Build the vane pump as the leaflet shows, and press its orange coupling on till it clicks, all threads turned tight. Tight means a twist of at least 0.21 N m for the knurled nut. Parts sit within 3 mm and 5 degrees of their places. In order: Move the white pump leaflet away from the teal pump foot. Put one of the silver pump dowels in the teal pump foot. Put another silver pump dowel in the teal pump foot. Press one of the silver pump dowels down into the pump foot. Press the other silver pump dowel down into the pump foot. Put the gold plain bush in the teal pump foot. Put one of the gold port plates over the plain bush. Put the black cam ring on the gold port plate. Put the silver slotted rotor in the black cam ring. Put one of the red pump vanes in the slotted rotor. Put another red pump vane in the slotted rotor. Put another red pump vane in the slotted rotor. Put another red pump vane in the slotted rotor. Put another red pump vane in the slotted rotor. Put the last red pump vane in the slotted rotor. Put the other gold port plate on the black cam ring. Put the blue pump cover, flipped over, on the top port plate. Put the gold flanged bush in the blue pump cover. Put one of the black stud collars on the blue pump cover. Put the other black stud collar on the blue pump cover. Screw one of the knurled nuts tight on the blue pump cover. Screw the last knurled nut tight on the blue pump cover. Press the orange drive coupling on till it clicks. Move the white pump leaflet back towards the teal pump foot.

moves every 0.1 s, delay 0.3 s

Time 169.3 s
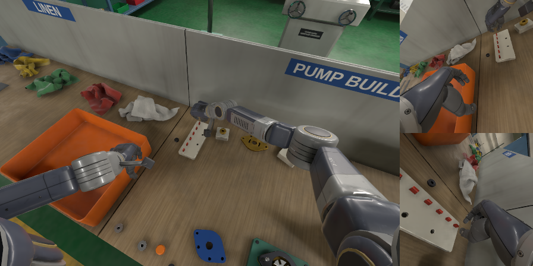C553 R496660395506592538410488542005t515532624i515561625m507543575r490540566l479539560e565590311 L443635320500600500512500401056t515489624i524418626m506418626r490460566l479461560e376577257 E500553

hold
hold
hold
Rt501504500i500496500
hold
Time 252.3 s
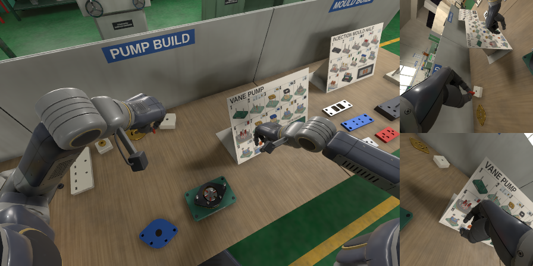C553 R552635342500600500460500592006t515532624i516562626m506543574r490541566l479539560e621576264 L468591327481593530432510427000t514462624i516446626m507456567r490458560l479460554e402597288 E500553

L545501472499493499500m500500497l500499498e560452536
L544501469499495499500i501508497m500500497r500499498e563455526
L542504468499496499500l500499498e562458516
L537511469499497499500e558464505
L525527477499498499500e537475501
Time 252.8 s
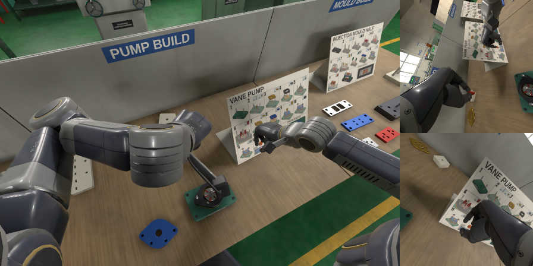C553 R552635341500600500460500592006t515532624i516562626m506543574r490541566l479539560e621576264 L494592314477593527444510418000t514461624i517446626m507455565r490457558l478459553e426570315 E500553

L513543487e521481498
L503551495e512488498
L499552499e508505499
Re499500501 L499552499499500499500e506520500
L499552499e505526499
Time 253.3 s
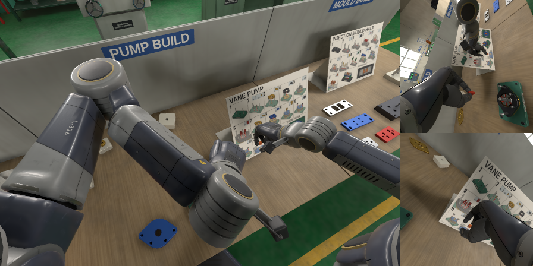C553 R552635341500600500460500592006t515532624i516562626m506543574r490541566l479539560e620576264 L511601302476594525448510415000t514461624i516446626m507455563r490457557l478458551e452552319 E500553

L499551499e505527498
L499549498e503533496
L499543499
L498536499
L499526499
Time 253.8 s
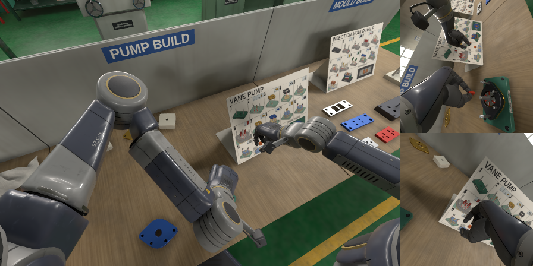C553 R552635341500600500460500592006t515532624i516562626m506543574r490541566l479539560e620576264 L512634302476594524449509415000t514461624i516446626m507455563r490457557l478458551e457561318 E500553

L499517499t501493498i501507498r500500499
L499509499t501496499i501504499m500500501r500501500l501501501
Lm500500502r500501502l501501502
Lm500501503r500501503l501501503
Lm500501503
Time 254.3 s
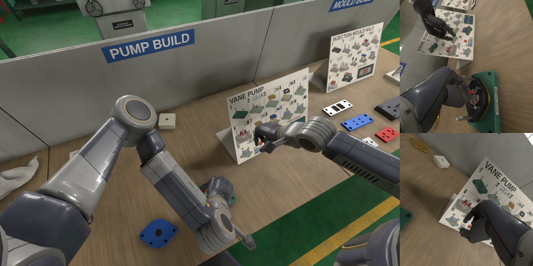C553 R552635341500600500460500592006t515532624i516562626m506543574r490541566l479539560e620576264 L512651302477594524449509415000t514461624i516446626m507455563r490457557l478458551e458573316 E500553

hold
L499501500500499500500
L499503501e502499500
L500504500500499499500
L500504500
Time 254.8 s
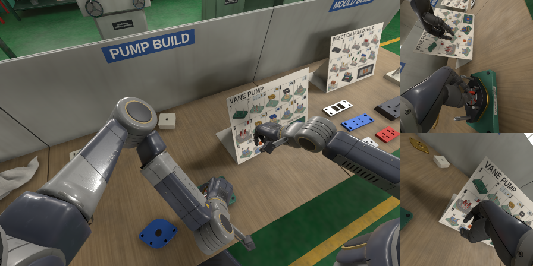C553 R552635341500600500460500592006t515532624i516562626m506543574r490541566l479539560e620576264 L511653302477594524449509415000t514462624i517446626m507456567r490458559l479459554e458574316 E500553

L499504499
L498503499
L499502499
hold
hold
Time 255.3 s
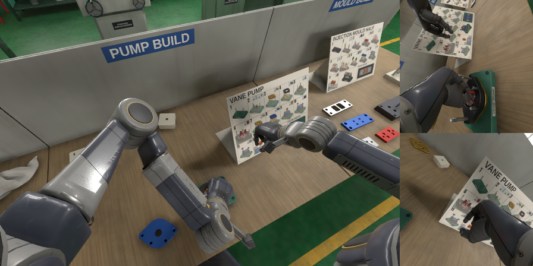C553 R552635341500600500460500592006t515532624i516562626m506543574r490541566l479539560e620576264 L512655303477594524450510414000t514462624i517446626m507456567r490458559l479459554e459575316 E500553

L498497499t503494499i501507498
L498494499t503494498m500499499
L499493499t502494498r500500499l500500499
L499494499t501496498i500504498
Lt501496499m500500501r499500500l500500501
